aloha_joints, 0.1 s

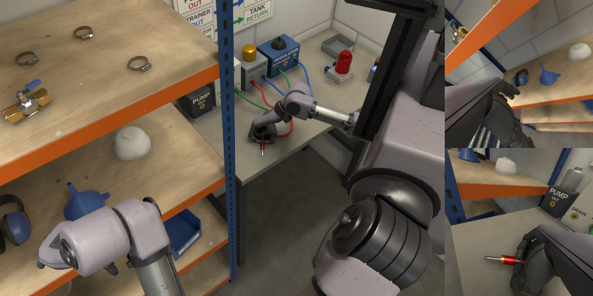R joints -11 18 109 35 -64 4, 404 -278 -3, -11 32 -94, 99 11 -8, 2, tips 16 32 108, 22 54 110, 5 44 74, -11 40 66, -27 38 60. L joints 25 43 128 44 -106 26, 487 386 347, 0 0 -100, -100 0 0, 96, tips 15 12 123, 26 -105 124, 5 -106 125, -16 -106 122, -40 -102 103. Torso joints 638. Base. Camera 117 501 996, 31 -55 -78, -89 -46 -4
[0.434, 0.751, 2.232, 0.766, -1.847, 0.450, 1.00, 0.015, 0.012, 0.123, 0.026, -0.105, 0.124, 0.005, -0.106, 0.125, -0.016, -0.106, 0.122, -0.040, -0.102, 0.103, -0.196, 0.313, 1.906, 0.614, -1.122, 0.064, 0.02, 0.016, 0.032, 0.108, 0.022, 0.054, 0.110, 0.005, 0.044, 0.074, -0.011, 0.040, 0.066, -0.027, 0.038, 0.060, 0.638, 0.000, 0.000, 0.000]

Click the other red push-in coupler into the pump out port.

[0.435, 0.751, 2.232, 0.766, -1.848, 0.450, 1.00, 0.015, 0.012, 0.123, 0.026, -0.105, 0.124, 0.005, -0.106, 0.125, -0.016, -0.106, 0.122, -0.040, -0.102, 0.103, -0.197, 0.318, 1.920, 0.613, -1.135, 0.076, 0.00, 0.015, 0.032, 0.108, 0.022, 0.053, 0.110, 0.005, 0.044, 0.075, -0.011, 0.040, 0.066, -0.027, 0.038, 0.060, 0.638, 0.000, 0.000, 0.000]
